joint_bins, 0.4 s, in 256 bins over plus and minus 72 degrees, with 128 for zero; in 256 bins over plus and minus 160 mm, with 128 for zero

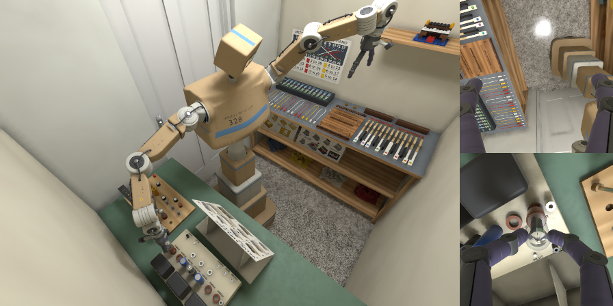R joints 61 79 -82 65 -70 4 -83, 262 -642 175, -2 0 -100, -94 35 2, 21, tips 0 -18 145, 0 20 146. L joints 148 2 146 44 -45 113 -163, 388 436 696, 0 0 -100, 0 -100 0, 126, tips 0 75 146, 0 -74 147. Torso joints 676. Base. Camera 796 -578 1227, -56 37 -74, 61 79 -7

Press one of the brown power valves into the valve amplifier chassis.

125 123 126 120 132 130 125 13 128 128 128 128 128 128 128 128 128 128 128 128 128 255 128 128 128 128 128 128 128 128 128 128
